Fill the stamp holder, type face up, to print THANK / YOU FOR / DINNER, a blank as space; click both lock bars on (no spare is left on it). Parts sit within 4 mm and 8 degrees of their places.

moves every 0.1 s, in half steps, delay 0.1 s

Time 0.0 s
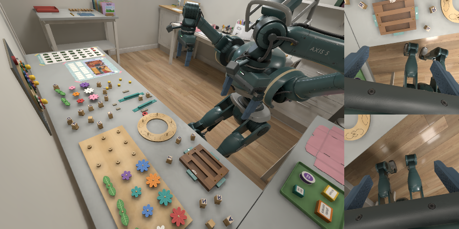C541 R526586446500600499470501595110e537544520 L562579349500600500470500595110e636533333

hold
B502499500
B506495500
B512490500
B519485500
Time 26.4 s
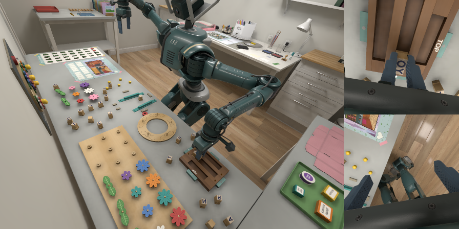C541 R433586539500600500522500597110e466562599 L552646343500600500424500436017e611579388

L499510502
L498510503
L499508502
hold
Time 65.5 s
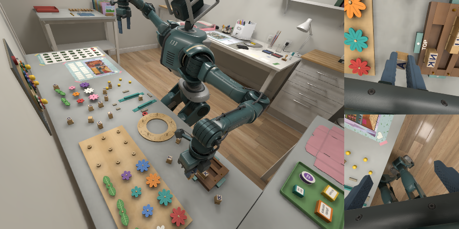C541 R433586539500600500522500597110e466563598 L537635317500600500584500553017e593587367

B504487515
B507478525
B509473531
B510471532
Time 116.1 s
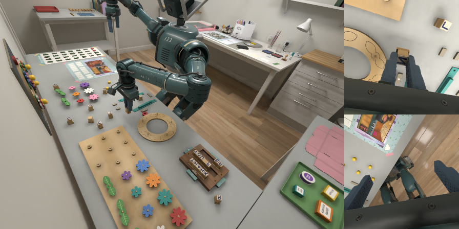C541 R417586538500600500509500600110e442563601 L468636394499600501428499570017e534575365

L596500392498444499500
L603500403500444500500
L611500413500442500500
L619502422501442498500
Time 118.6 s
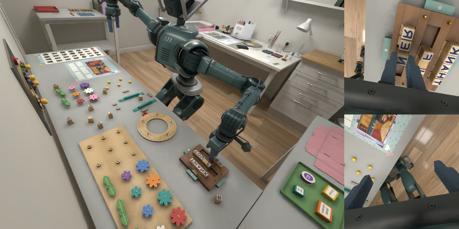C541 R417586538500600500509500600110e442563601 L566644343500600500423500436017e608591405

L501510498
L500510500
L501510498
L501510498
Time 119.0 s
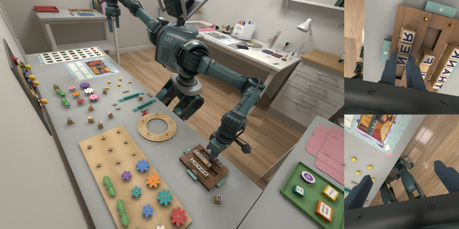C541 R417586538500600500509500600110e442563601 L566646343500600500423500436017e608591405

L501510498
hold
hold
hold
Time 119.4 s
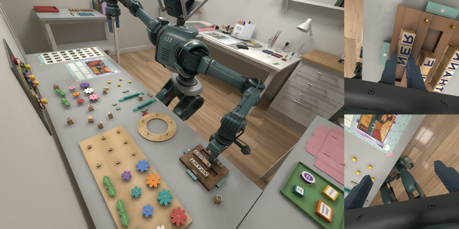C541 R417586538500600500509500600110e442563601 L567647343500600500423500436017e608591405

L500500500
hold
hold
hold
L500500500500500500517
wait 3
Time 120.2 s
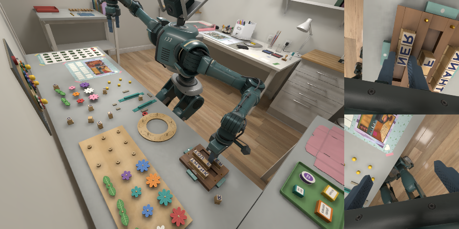C541 R417586538500600500509500600110e442563601 L567647343500600500423500436027e608591405

L500490500
L502460501
L493442503
L473454507502500501500
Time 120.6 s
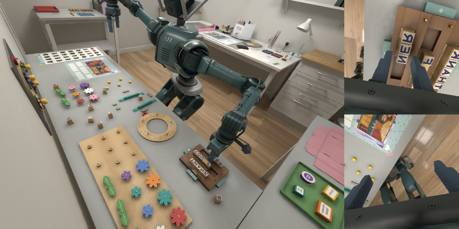C541 R417586538500600500509500600110e442563601 L567644343500600500423500436034e608591405

L441480516502498504500
L400494526505498508500e476504462
L367498534507498511500e461506444
L349498537509498512500e450502432
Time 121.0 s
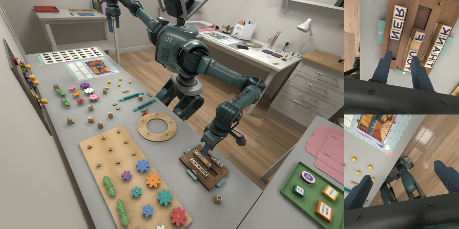C541 R417586538500600500509500600110e442563601 L555638346497600502424499435034e606590401

L346498538509498512500e444498431
L346498538509498512500
L346498538510498515500
L345500540510498515500
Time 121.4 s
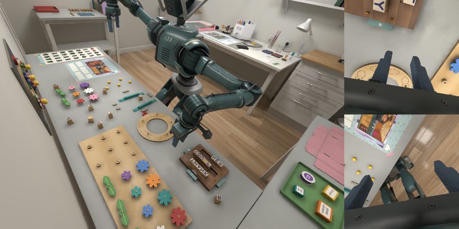C541 R417586538500600500509500600110e442562602 L523638353488599508425496434034e594589386

L346498538510498515500
L345498537508498514500
L345498537508498514500
L345498537508498514500
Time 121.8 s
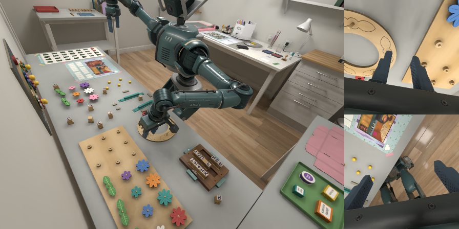C541 R417586538500600500509500600110e442562602 L491638361479597514427494432034e575583372

L345498537510498515500
L343496536510498515500
L344496534508498514500e369484489
L344496534507498516500e367488499
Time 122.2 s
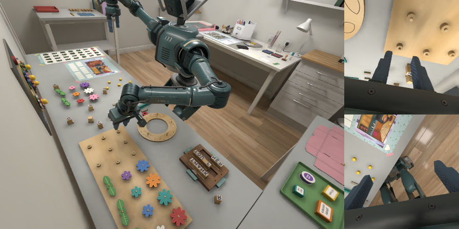C541 R417586538500600500509500600110e442562602 L459637369470593520428492431034e550579365

L342496533507498516500e372492511
L342496533507496516500
L346500531507496516500
L361504528508498514500
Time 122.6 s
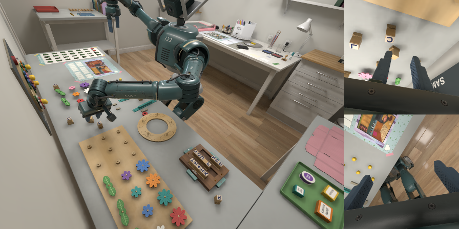C541 R417586538500600500509500600110e442563601 L427637376461589524430489429034e522577367

L384514521507498511500
L419526514504498509500
L449530507
L478520498
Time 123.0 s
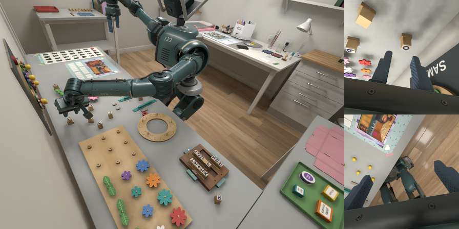C541 R417586538500600500509500600110e442563601 L403640382455585528432487428034e501582375

hold
hold
hold
hold
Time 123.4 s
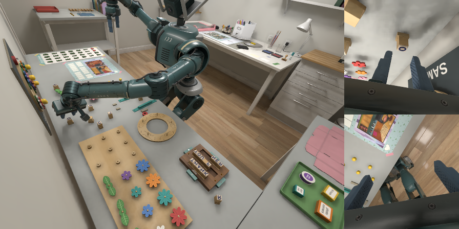C541 R417586538500600500509500600110e442563601 L400642382454584527432486428034e499584376

L501520498
L502538497500498500500
L501542498
L498530499
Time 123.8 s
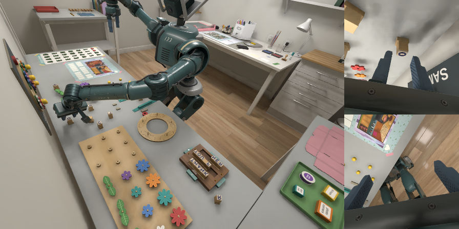C541 R417586538500600500509500600110e442563601 L400646382454584527433486427034e499586376

L500516500
hold
hold
hold
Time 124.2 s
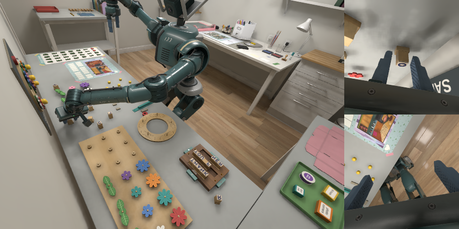C541 R417586538500600500509500600110e442563601 L400650382453584527433486427034e498588377

L500500500500500500477
hold
hold
hold
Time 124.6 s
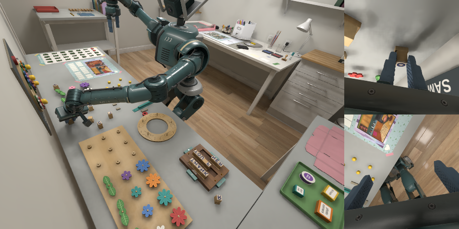C541 R417586538500600500509500600110e442563601 L400650382453584527433486427018e498588377

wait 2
L500494500500500500493
L501462498e505474496
L505426499500502500500e512458491
L524420498500512500500e524462484
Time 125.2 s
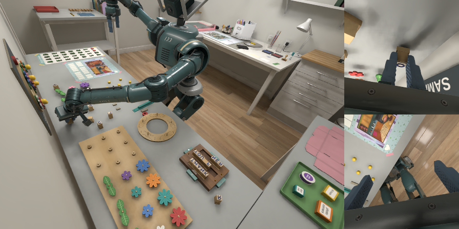C541 R417586538500600500509500600110e442563601 L400648381453584527433486427017e499586376

L551444496502524497500e533478480
L592472488504542493500e550494472
L625490479506558490500e563502473
L644500470504564489500e566502472
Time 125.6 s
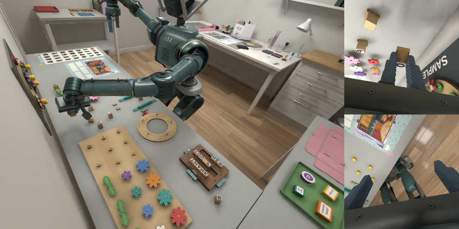C541 R417586538500600500509500600110e442563602 L410635380460585535422488439017e506581372

L644502463504562489500
L635502458502558489500
L622502457502550489500
L589502465501536491500
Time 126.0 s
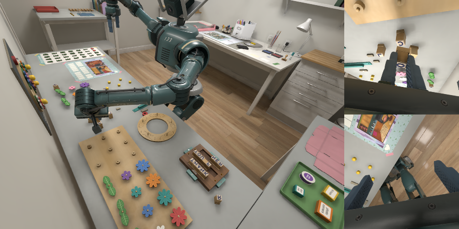C541 R417586538500600500509500600110e442563601 L439635373485586549403496477017e520581367

L557502476500524496500
L526502488499512497500
L509502496
hold
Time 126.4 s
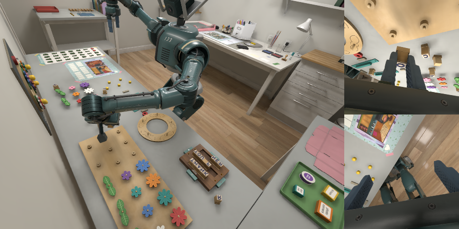C541 R417586538500600500509500600110e442563601 L453635368497586552400499496017e524582366

hold
B500501503
B500503512
B500507524
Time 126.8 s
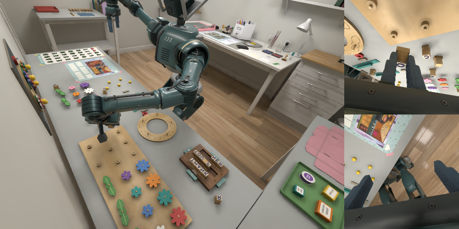C541 R417586538500600500509500600110e441563601 L453635368498586551400500496017e525582366

B501511538
B501515550
B500517560
B500520568
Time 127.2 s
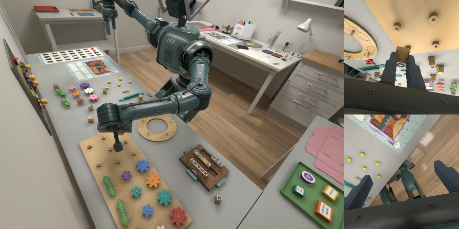C541 R415586523500600500499500600110e433563588 L468635357493586551401500486017e539582362

B500521574
B500522578
B500523579
B500523578
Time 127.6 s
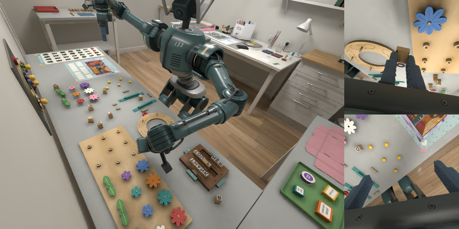C541 R416586491500600500478500598110e421563559 L503635340482586548406500466017e572582360

B500521574
B500519569
B500517561
B500515551
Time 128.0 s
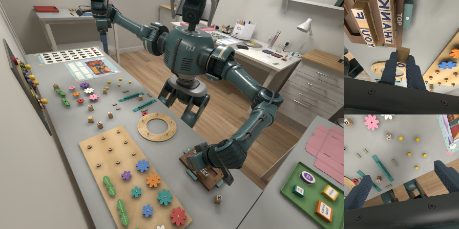C541 R425586459500600500458500591110e414563527 L542635331472586543416500446017e605582365

B500511539
B500508527
B500504513
hold
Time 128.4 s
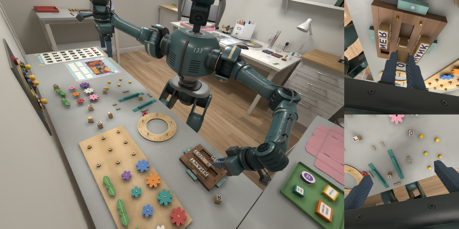C541 R433586443500600500447500585110e414563508 L565635330467586539423500436017e623582371

hold
hold
hold
L495510497
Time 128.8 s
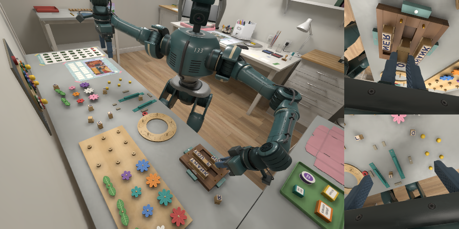C541 R433586442500600500447500585110e414563507 L566635330467586539423500436017e623582371

L489522496500498500500
L490540497
L497548498
L500536500
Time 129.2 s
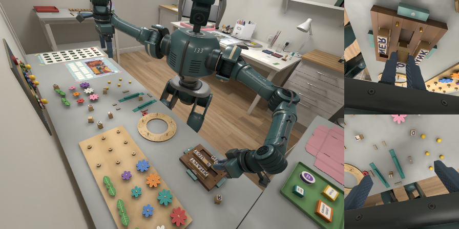C541 R433586442500600500447500585110e414563507 L564640329467586539424500435017e622583371

hold
hold
hold
hold
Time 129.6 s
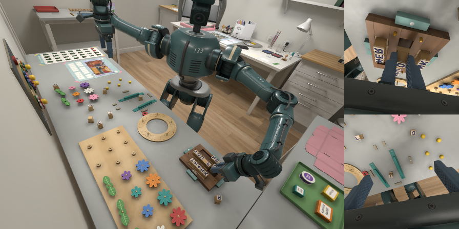C541 R433586442500600500447500585110e414563507 L564644329467586539424500435017e622585371

L499502502
L495506504
L494510506
L497510505
L499510502
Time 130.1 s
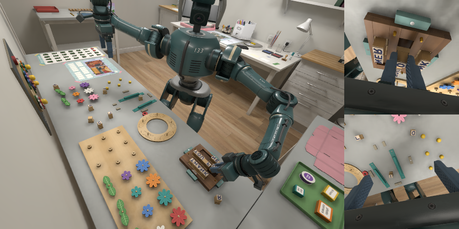C541 R433586442500600500447500585110e414563507 L564645330467586539424500435017e622586371

L499510502
L499512502498500499500
L499518502
L498522503
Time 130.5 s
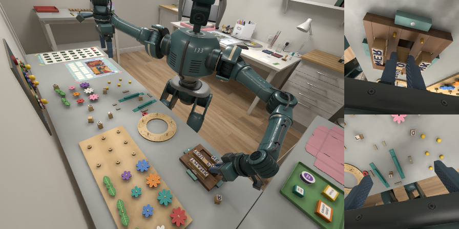C541 R433586442500600500447500585110e414563507 L563646330467586539424500435017e622586371

L500502500500500500500
hold
hold
hold
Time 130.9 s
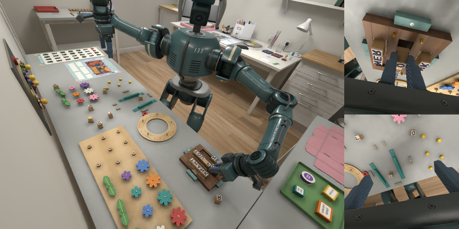C541 R433586442500600500447500585110e414563507 L563646330466586539424500435017e622586371

hold
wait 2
L500500500499500497500
L499502502
L499506502
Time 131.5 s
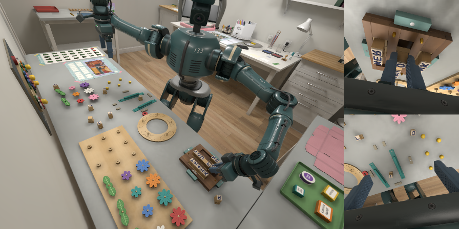C541 R433586442500600500447500585110e414563507 L563646330467586538424500435017e622586371

L502508501
L502512501
L501516503
L500518504
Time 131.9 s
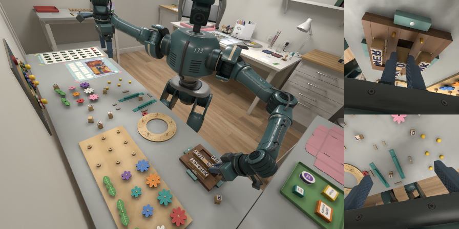C541 R433586442500600500447500585110e414563507 L563647330467586538424500435017e622586371

L501510503
hold
hold
L500500500500500500500
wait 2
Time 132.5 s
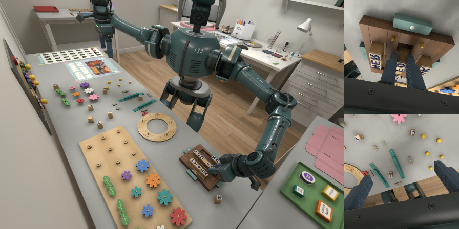C541 R433586442500600500447500585110e414563507 L563648330467586538424500435017e622587371

hold
L500500500500500500517
hold
hold
hold
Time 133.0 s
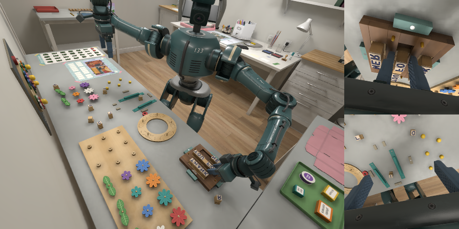C541 R433586442500600500447500585110e414563507 L563648330467586538424500435030e622587371

hold
L502480501501500498500
L502448501
L495440481492490493500
